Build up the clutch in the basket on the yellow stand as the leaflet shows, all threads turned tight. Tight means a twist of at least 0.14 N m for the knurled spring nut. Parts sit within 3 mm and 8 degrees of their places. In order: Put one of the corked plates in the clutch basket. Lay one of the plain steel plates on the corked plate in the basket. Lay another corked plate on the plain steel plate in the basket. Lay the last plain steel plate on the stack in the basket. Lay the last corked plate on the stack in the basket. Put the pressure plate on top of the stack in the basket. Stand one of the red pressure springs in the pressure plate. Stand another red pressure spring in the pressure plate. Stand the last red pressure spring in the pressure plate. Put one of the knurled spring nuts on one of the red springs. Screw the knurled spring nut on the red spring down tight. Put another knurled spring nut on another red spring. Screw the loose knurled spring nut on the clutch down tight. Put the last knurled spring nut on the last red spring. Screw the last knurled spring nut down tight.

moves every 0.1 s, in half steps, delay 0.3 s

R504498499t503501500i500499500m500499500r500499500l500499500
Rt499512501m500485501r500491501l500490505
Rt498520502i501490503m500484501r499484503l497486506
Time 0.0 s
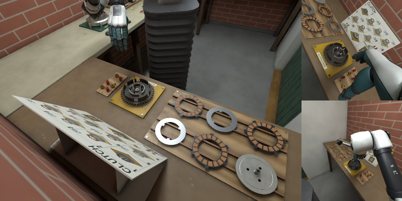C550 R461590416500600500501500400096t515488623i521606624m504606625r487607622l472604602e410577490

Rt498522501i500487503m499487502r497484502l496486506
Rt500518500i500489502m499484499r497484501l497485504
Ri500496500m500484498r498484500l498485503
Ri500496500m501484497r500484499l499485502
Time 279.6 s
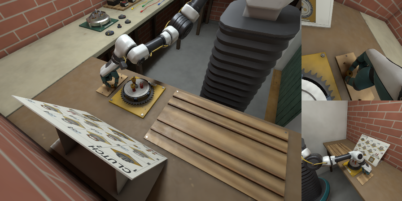C550 R438634393500600500401500485006t515531624i515561625m507544567r490540559l479540554e527590446

R529440492500464500500
R531456490500460500500m500501498r500501499l500501499
R531466490500460498500
R529470490500460500500
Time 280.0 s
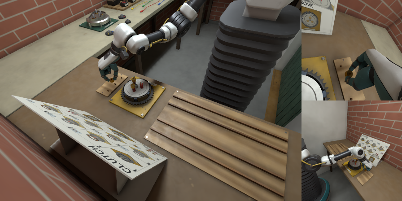C550 R441622392499600500404499471006t515531624i515561625m507544564r490541557l478541552e525589451

R529474490500460500500r499501499
R531476490500460500500
R531476490500460498500
R531478492500460500500
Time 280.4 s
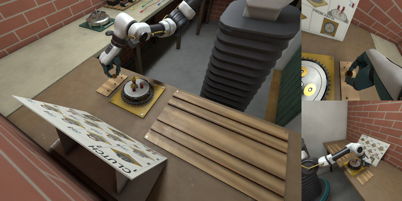C550 R446616390499600500416500446007t515531624i515561625m507545563r490542556l478541551e523589457

R531480490498460500500
R531484490498458500500
R529484490500460498500
R529488490500460500500
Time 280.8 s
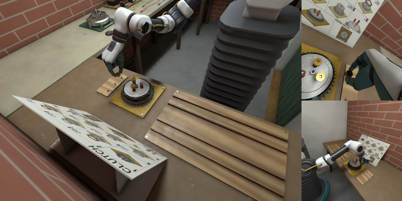C550 R452612388499600500434500425007t515531624i515561625m507545563r490543556l478542551e521587461

R531488488500460500500
R531492490500460500500
R529492490500460500500
R529496490500460500500
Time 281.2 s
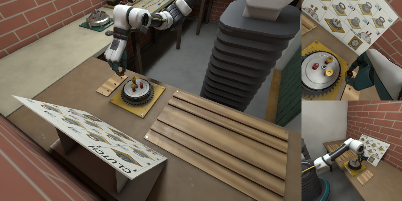C550 R457610386500600500457500410007t515531624i515561625m507545563r490543556l478542551e519586463

R531498490500460500500
R531500490500460498500
R531500490500460498500
R529500490500460500500
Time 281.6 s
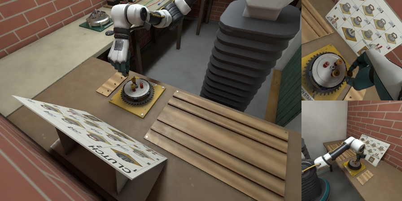C550 R463609384499600500484500401007t515531624i515561625m507545563r490543556l478542551e518584462

R531500490500460500500
R531500490500460500500
R531502490500460500500
R529500490500460500500
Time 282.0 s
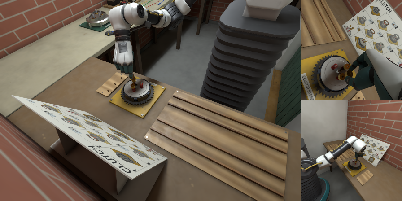C550 R468610382500600500512500401007t515531624i515561625m507545563r490543556l478542551e517583459

R529500490500462500500
R525504492500466500500
R520512495500476500500
R514512496500484500500
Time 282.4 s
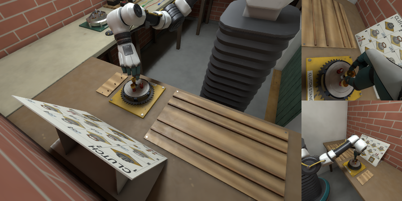C550 R474611380500600500539500408007t515531624i515561625m507545563r490543556l478542551e518583452

hold
hold
hold
R502502502
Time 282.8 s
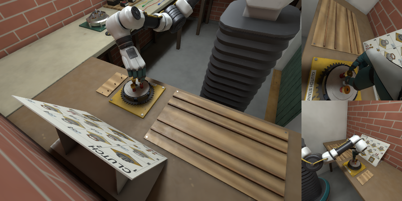C550 R477614378500600500553500415007t515531624i515561625m507545563r490543556l478542551e519583449

R502506502500502500500
R504510501
R504508501
R502506502
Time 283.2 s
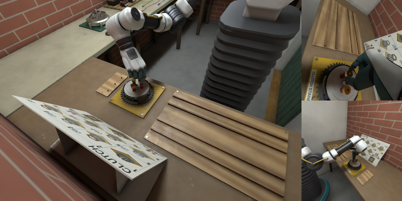C550 R477615379500600500553500415007t515531624i515561625m507545563r490543556l478542551e519583449

R502504500
hold
hold
R504498499500542500500
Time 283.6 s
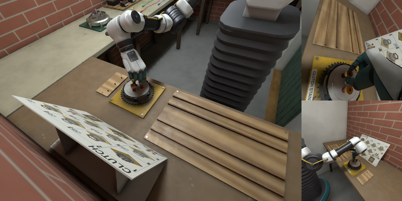C550 R477617379500600500552500415007t515531624i515561625m507545563r490543556l478542551e519584449

R502498500500586500500
R504498501500612500500t501510497i501493498
R504498501498616500500
R504498499498618500500
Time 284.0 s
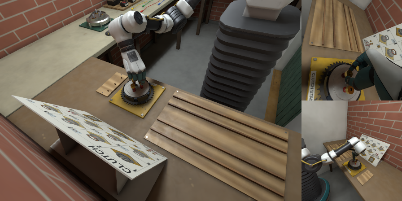C550 R477617379500600500528500404007t515531624i516561625m507545563r490543556l478542551e522587456

R504496497500616500500
R502496498500612500500
R502498500500614502500
R502498500502616502500
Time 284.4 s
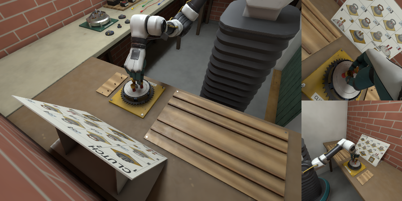C550 R477617379501600500452500412006t514532624i515562625m507545563r490543556l478542551e534597458

R502496500502616500500
R504496499502588500500
R504496499502544502500
R502496500502512502500
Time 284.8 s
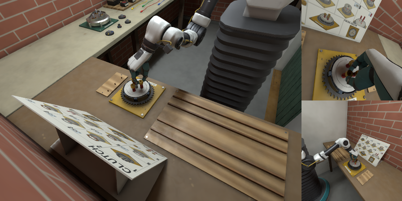C550 R477617379501600499404501471007t514532624i515562625m507545563r490543556l478542551e548601441

R502496502
Rt504509498i501491498
R504498499500504500500t502506499i501494499
R504500499500516500500t500501500i500499500
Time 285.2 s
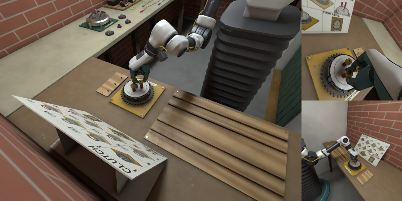C550 R477617379500600500400500490006t514532624i515562625m507545563r490543556l478542551e551600436

R504502501500520500500t499498500i500501500
R504502501500502500500t500497500i500503500
R502500502500472500500
R502496502500436500500
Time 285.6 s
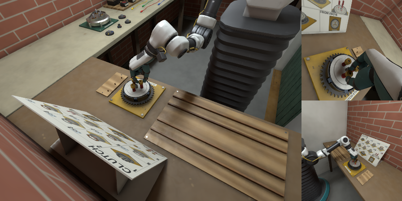C550 R477617379500600500400500498008t514531624i515563626m507545563r490543556l478542551e551600434

R502496502500410500500t500499500m500500502r500499501l500499501
R502496502500396502500t501499500i500501500m500499506r501497503l501498503
R502496502500396500500m500499506l501497503
R502494500498396500500m499500504r500499505l501499505
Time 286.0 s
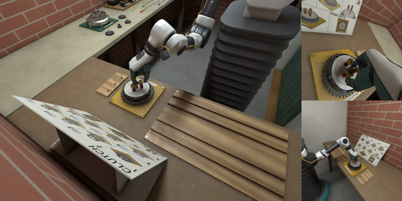C550 R477618379500600500407501462012t514529624i515565626m507545563r490542556l478541551e548601443

R504494499498396500500m499501503
R504494499498394500500t500499500m500500502r500499503l500500502
R502496500500396498500m500500502r500500502l500500502
R500494500500394498500m500500502r500500502
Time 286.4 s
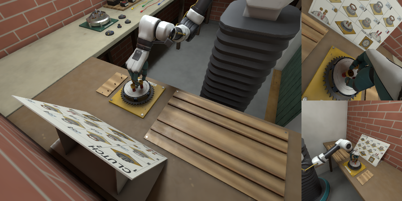C550 R477618379500600501455500411012t515528624i515566626m506544569r490540561l479539556e534597458

R502494500498394498500m500500502r500500502
R502494498498396500500m500500502r500500502l501500502
R502494500498408500500m500500502
R504494499498442500500r500501501l500500501
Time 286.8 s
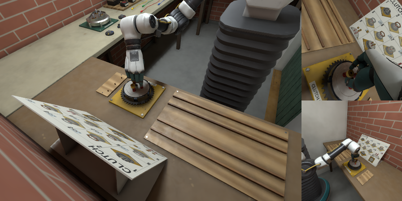C550 R477618379500600501524501403013t514527624i515566626m506544572r490540564l478539558e522588457

Rm500499501r500501501
hold
hold
Rt501502500i500496499
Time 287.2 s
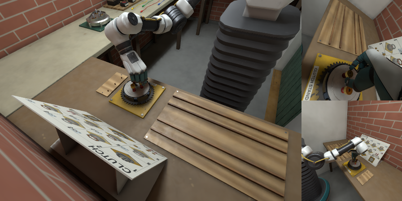C550 R477618378500600499563500422013t514527624i515566626m506544574r490540566l479539559e519582446

Rt501504500i500494499
Rt500504500i500495500
Ri500498500
Rt501514495i502487495m500500499r500500498l501500499
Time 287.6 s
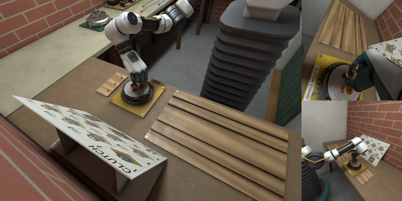C550 R477617379500600499562500422009t515529624i516563625m507543574r490540566l478539559e519582446

Rt503527490i505475489m500500497r500500497l501500497
Rt504528488i505474488
R502496500502528500500t503528489i505473488m500500497r500500497l501500497
R502496500502568500500i505474488m500500497r500500497l501500497
R504496501500596500500t503527489i505475489m500500497
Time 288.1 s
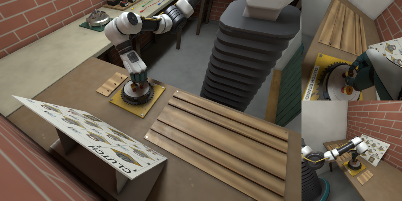C550 R477618379500600499562500422005t515532624i515560625m507543572r490540564l479539558e519582446

R504496501498602500500t503525490i504477490m500500497r500500497l500500498
R502496502498602500500t503522492i503479492m500500497l500500498
R502496500500604500500t503519493i503481492m500500497r500501497
R504496499500604500500t503518494i503482493m500500497l500501498
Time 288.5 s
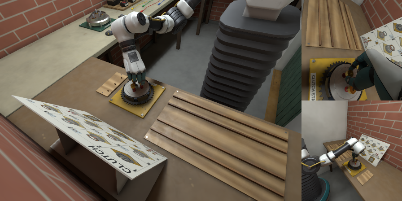C550 R477618379500600500520500402005t514532624i516561625m507543568r491540561l480539554e524589459

R504496499500606500500t503516495i503483494m500500497
R502496500500606500500i503484494m500501498r499501499
R502496502502604500500r499501499l500501499
R504496501502604500500t502516495m500501499
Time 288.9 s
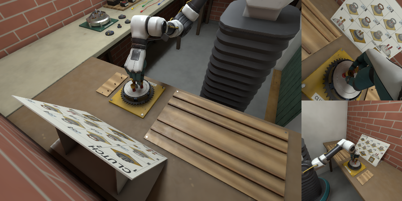C550 R477618379500600499452500412005t515532624i515561625m507544565r491541558l479540552e537599457

R504496499502604500500
R504496499502576502500t501517494i502482493r500501499l500501500
R504496499502538502500
R504496501
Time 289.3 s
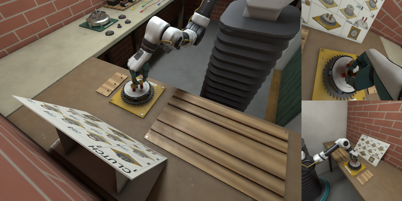C550 R477618379500600499406500465006t516532624i516561625m507545563r490542557l478541551e549601441

hold
Rt502518494i503481493
R504496501502504498500t501512496i502487496
R504496501502516498500t500503499i500497499
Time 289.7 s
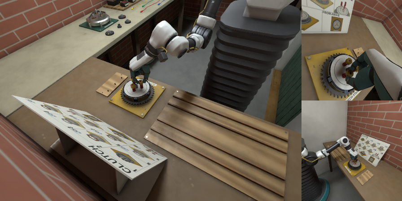C550 R477618379499600499400499490006t515532624i515561625m507545563r490543556l478542551e551601437

R504496501502520500500t500498500i500501500
R504498501500502500500t500497500i500503500
R502498502500472500500
R502498502500434500500
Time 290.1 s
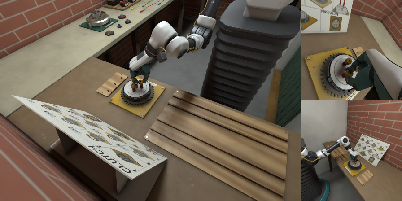C550 R477618379500600500400500497007t515531624i515562625m507545563r490543556l478542551e552600435

R502498502500410500500
R502496500500398500500t500499500m500500502r500499501l500499501
R502496500500394500500m500499503r500499502
R504494497500394500500l500500501
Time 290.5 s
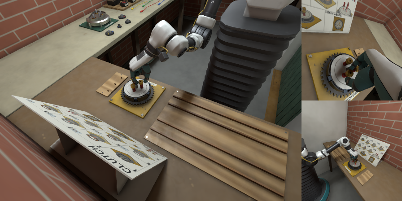C550 R477618379500600500404500471011t515529624i515565625m507545563r490543556l478542551e548601443

R504496499500394500500m500500502r500500503l500500502
R504494499498394498500i500501500m500500502r500500504l501499505
R502496500498398498500m499500507r500499503
R502494500498398498500t500499501r500500502l501499504
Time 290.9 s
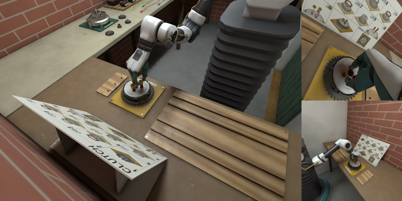C550 R477618379500600501447501415011t515528624i515565625m507544565r490542558l478541552e534597458

R502496500500396498500r500500502l501499503
R502494498500396498500m500500502r500500503
R502494498498408498500m500500502r500500502
R504494497498442498500r500500502l500500501
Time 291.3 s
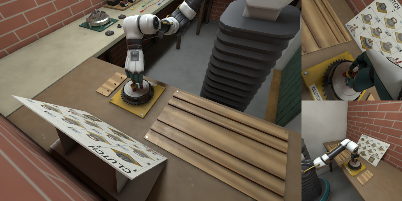C550 R477618379499600501515501401012t515528624i515566625m506544572r490541562l479540557e522588457

R504496501500476500500
Rm500500501
Rr500499501
Rt500504500i499498500
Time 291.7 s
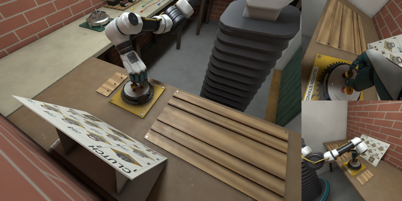C550 R477618378501600500562500422013t515527625i515566625m506543573r490541565l479539559e519582446

Rt500506500i500496500
Ri500496500
Rt500503499i500499500
R504496499t501510497i501492498m500500499r500500499l500500499
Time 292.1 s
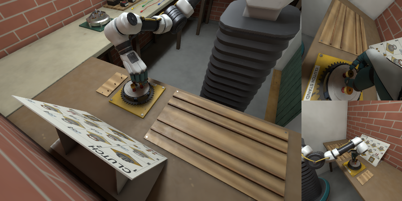C550 R477618379500600500563500422011t515529625i515566625m506543574r490540566l479539560e519582446

Rt501517494i502485495m500500497r500500497l501500497
Rt502520493i503482493
R504496499500528500500t502521493i503482494m500500497r500500497
R504496499500568500500t502523492i503481493m500500497r500500497l501500497
R504496501500596502500t502524491i503481493m500500497
R504496499498604502500t501519494i502485495m500500497r500500497
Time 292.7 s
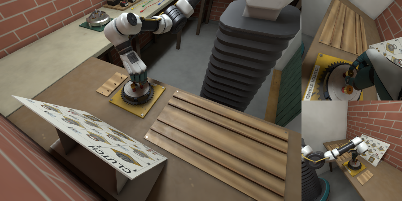C550 R477618379500600501562500421006t515532624i516561625m506543571r490540563l479539557e519583447

R502496500498604500500t501516495i502487496m500500497r500500497l500500498
R502496500498604500500t502517495i503486495m500500497l500500498
R502496498500604500500m500500497r500501498l500501498
R502496500500604500500t502514496i502488496m500500497
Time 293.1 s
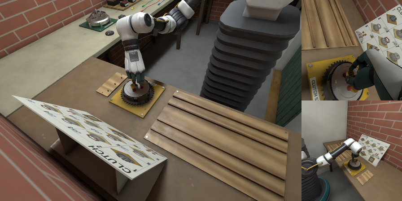C550 R477618379500600501503501400006t515532624i515562625m506544568r491540560l480539554e526592460

R502496500500604500500m500501498r499501499l500501499
R502496500502604502500m500501498r499501499l500501499
R500496500502604502500m500501499
R502496502502604500500
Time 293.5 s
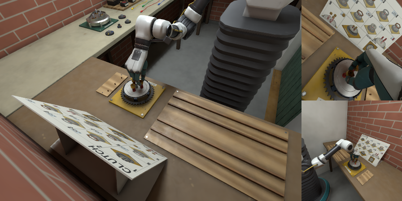C550 R477618379501600499437500422006t514532624i517562625m506544564r491541558l479540552e540600453

R502496502502576500500t503513496r500502499l500501499
R502496502502540502500t503510497i500491497
Rt503508498i500492498
Rt502506499i500495499l500500501
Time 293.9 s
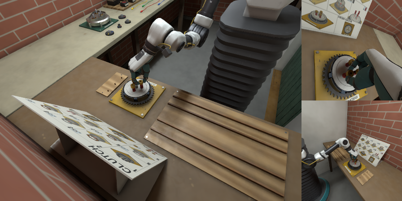C550 R477618378501600499402500481006t515533624i516563625m506545563r490541557l479541551e551601438

Rt500507498m500500501r500500501
R502496502500504500500t500504499i500496499
R502496502500516500500t500501500i500499500m500500501r500500499l500500499
R502496502502520500500t500499500i500501500m500500499r500500499
